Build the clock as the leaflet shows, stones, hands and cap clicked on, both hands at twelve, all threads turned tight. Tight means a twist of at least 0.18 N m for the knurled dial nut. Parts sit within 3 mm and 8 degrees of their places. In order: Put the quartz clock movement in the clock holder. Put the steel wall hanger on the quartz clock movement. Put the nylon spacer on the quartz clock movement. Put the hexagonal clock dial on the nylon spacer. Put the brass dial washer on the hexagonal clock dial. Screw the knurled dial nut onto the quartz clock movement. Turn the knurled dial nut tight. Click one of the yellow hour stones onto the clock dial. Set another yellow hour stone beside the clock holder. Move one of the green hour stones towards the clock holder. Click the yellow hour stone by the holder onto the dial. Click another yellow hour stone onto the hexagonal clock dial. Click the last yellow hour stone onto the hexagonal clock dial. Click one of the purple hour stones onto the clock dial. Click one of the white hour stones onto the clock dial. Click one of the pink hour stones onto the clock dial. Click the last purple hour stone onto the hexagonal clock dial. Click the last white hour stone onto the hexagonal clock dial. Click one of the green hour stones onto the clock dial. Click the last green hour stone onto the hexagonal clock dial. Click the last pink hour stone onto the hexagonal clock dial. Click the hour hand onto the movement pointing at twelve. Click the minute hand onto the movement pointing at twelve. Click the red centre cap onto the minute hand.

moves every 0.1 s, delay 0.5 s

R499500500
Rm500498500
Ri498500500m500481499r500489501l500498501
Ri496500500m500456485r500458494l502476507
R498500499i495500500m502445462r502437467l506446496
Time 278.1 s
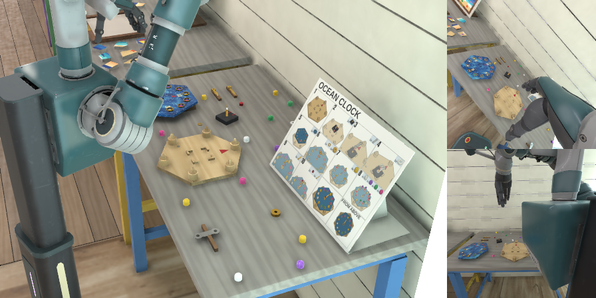C533 R428656626500600500576500564096t515488623i521606624m504606625r487607622l472604602e479600565

Rm502459456r503450448l507439468
Ri498500500m502483469r502477457l505462455
Rl501489465
Rm500499494l500500486
Ri500499500m500500496r500501495l500501494
R499498500t500506501i500494501
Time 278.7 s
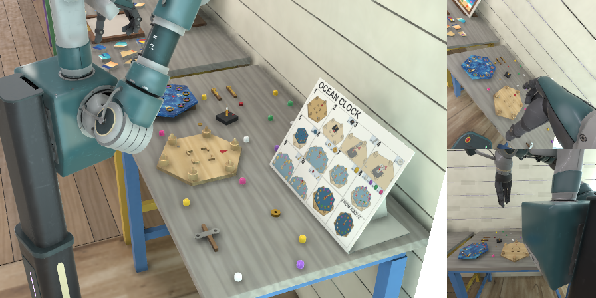C533 R427656626499600500576500564073t515488623i516605624m505548591r489543590l477549597e479600565

R499496500t500511501i500489501
R499496500t500512501
R498498499t500506500i500493500
R498499499t500506500i500495500
Rt500505501i500494501m500500499l501500499
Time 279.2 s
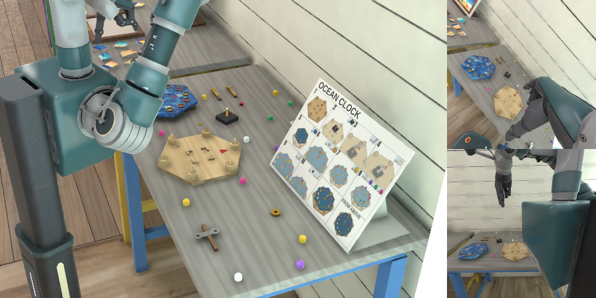C533 R428656626499600500576500564069t515489623i516603624m506544575r490540567l478539561e479600565

Rt500516500i500485500m500500497r500500497l501500498
Rt500501500i500499500m500499500r500500499l501500500
Rm500500501r500500501
R498500500l500500501
hold
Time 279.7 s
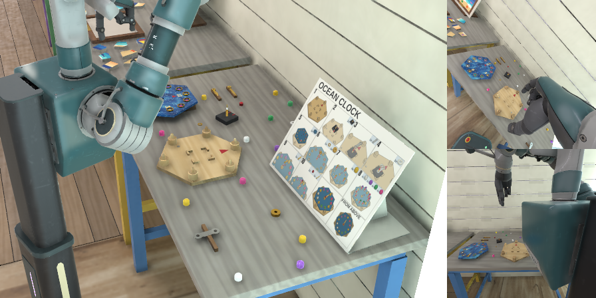C533 R427655626499600500576500564047t515504625i516589626m506544574r490540566l479539560e479600565

hold
hold
R498500499 B500502500
B501508499
B503518498
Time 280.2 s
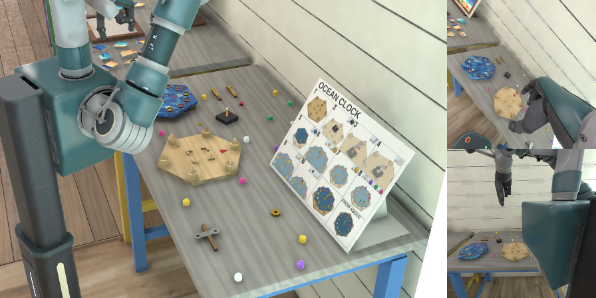C533 R427655626499600500576500564047t515504625i516589625m506544574r490540566l479539560e478600565

B505528497
B506537497
B507544496
B508551495
B509556494
B510561494
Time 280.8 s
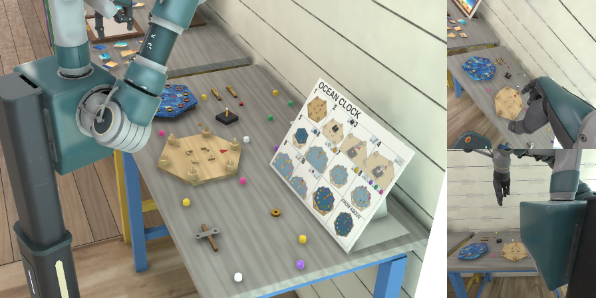C533 R425655630499600501577500564047t515504624i516589625m506544575r490540566l479539560e475600570

B510564494
B511567494
B511568493
B511567493
B510565493
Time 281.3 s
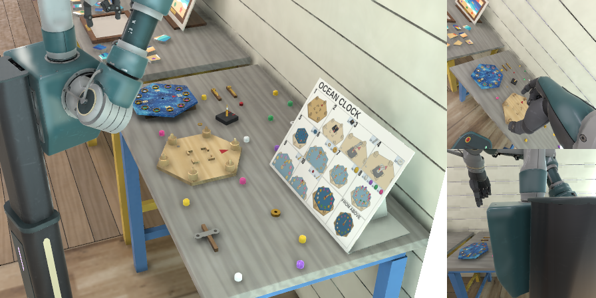C533 R412655653499600500578500563047t515504624i516589625m506544575r490540566l479539560e462600591

B510561494
B509557494
B508552495
B507546496
B506538496
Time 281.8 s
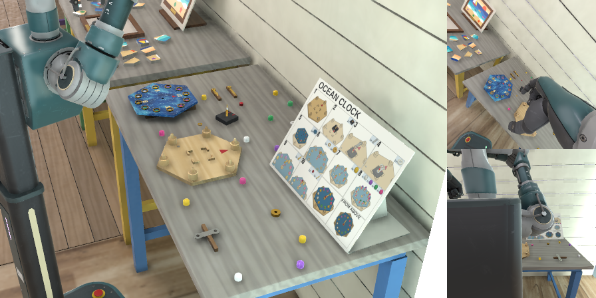C533 R397655682499600500579500561047t515504625i516589625m506544575r490540566l479539560e446600619

B505529497
B503520498
B502511499
hold
hold
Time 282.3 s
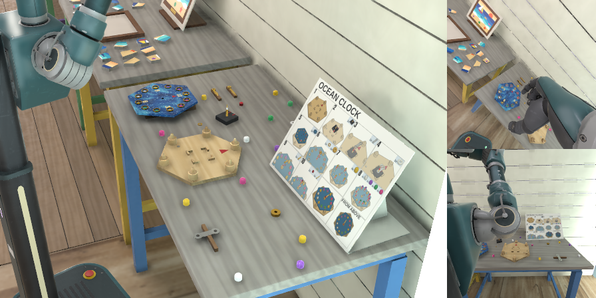C533 R386655704500600500580500560047t515504624i516589625m506544575r490540566l479539560e434600640

hold
R499500500
hold
hold
hold
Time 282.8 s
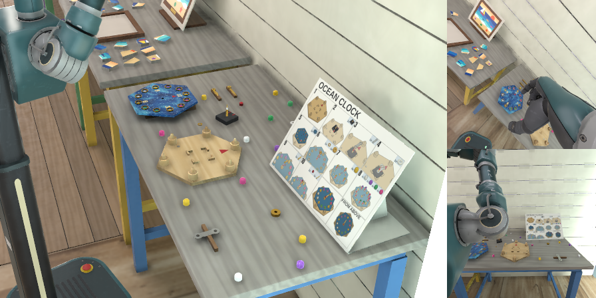C533 R384655709499600500581500559047t515504625i516589625m506544575r490540566l479539560e431600645

hold
hold
R498501499500500501500
R498503498499500503500
R497506497497499505500e506503499
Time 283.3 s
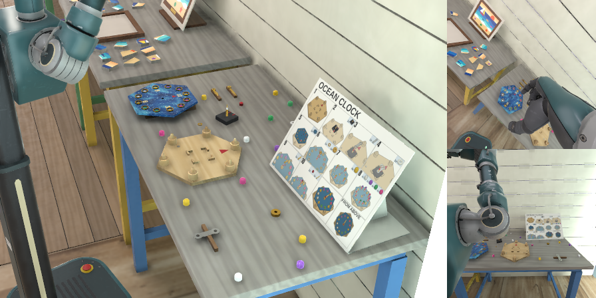C533 R384655709499600500581500559047t515504625i516589625m506544575r490540566l479539560e431600645

R496509496495499508500e508504499
R494512494493499512500e512506498
R492514491492498516500e516509498
R490514489491498519500e519511497
R487514488490499522500e521513497
R484512487489500526500e523515496
R482510487489500529500e526518495
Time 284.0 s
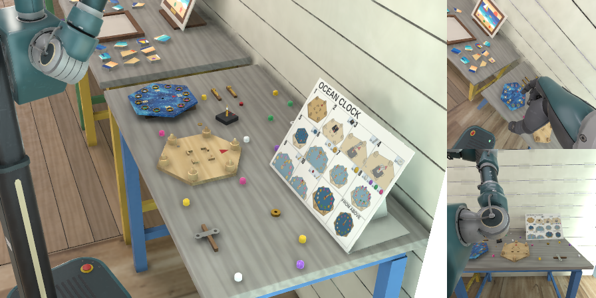C533 R383658707491599495580510560047t515504625i516589625m506544575r490540566l479539560e434602644

R480505487489501533500e528521494
R479500488489503536500e530525493
R480493491488506539500e530527491
R482486495488509541500e531530490
R486479501488512543500e531533488
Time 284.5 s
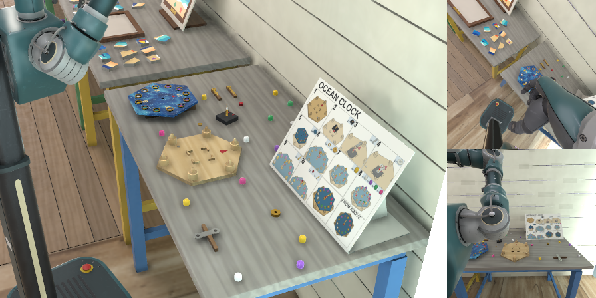C533 R376664701455587478567549556047t515504624i516589625m506544575r490540566l479539560e445608643

R494473509489515544500e530536486
R504470518488519545500e529539484
R517469528487524546500e528541482
R531472538485529545500e526542480
R547479546483533544500e523544479
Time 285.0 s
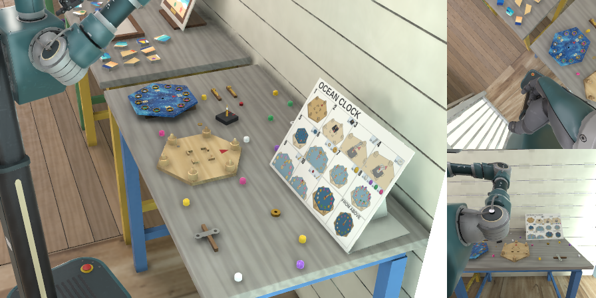C533 R365659696411536472525590536047t515504624i516589625m506544575r490540566l479539560e460621638

R564490553481536542500e520545478
R581504557478540540500e516545478
R595522557474542538500e513544477
R605543551470544536500e511543474
R612564540466544533500e507541476
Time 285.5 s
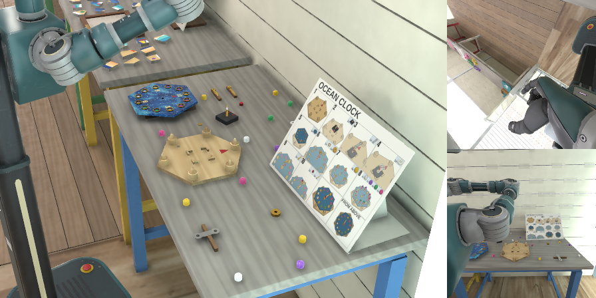C533 R372641710409460512463591518047t515504624i516589625m506544575r490540566l479539560e472641629

R611582525462542531500e505542475
R605594509460539530500e502538479
R593600493460535530500e500535481
R581596480461532529500e498533485
R568590470463528528500e497530488
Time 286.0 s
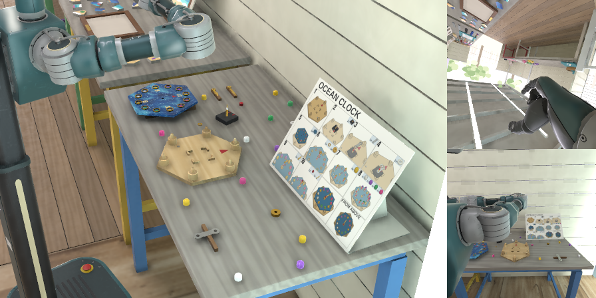C533 R419650740480442579425561526047t515504624i516589625m506544575r490540566l479539560e479661618

R558579464466526528500e497525491
R549566463469524528500e497522497
R543551464473523527500e496522500
R536540465477521526500e496521503
R531533467480520526500e496519505
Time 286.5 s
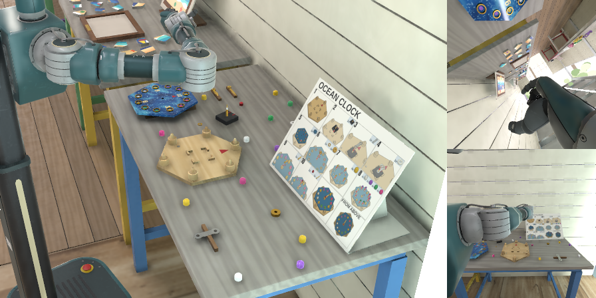C533 R470699740548512587419544538047t515504624i516589625m506544575r490540566l479539560e479679609

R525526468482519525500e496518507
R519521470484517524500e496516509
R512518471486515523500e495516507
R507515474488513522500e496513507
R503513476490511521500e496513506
